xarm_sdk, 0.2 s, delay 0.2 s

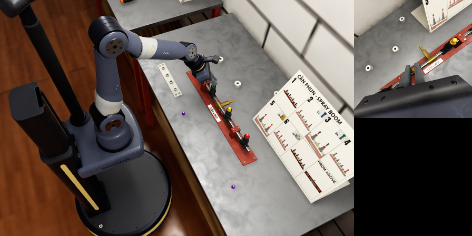R 533 0 145, 54 -20 -82, -34 -94 0, 11. Base. Camera 57 -695 1130, 22 50 -84, 92 -40 0
arm.set_servo_cartesian([533.3, -0.4, 145.4, -179.8, -35.0, -20.2])
arm.set_gripper_position(84)
base.move(0.0, 0.0, 0.0)

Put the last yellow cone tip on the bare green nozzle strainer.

arm.set_servo_cartesian([534.0, -0.8, 141.4, -179.9, -35.0, -20.1])
arm.set_gripper_position(60)
base.move(0.1, -0.2, 0.0)
